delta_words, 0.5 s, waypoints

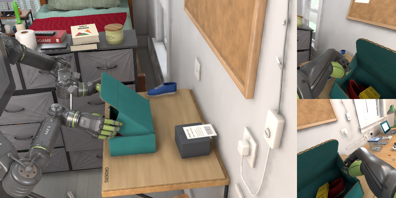R -143 684 983, 80 45 38, 53 -26 -81, 3, tips 17 38 125, 20 60 128, 4 52 123, -12 46 121, -28 52 110. L -162 689 1222, 86 46 -23, -37 25 -89, 0, tips 17 -38 124, 21 -55 126, 4 -50 124, -12 -48 121, -27 -49 110. Base. Camera 836, -2 51 86, 100 4 0

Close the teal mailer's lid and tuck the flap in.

R left 19 up 8 near 12 tipnear 2 ccw 2 open 89t498455500i501546497m500549503r500553502l499547496 L down 1 near 2 cw 1 open 1t495493497i499508498m500500500r500500500l500500500 B500500500
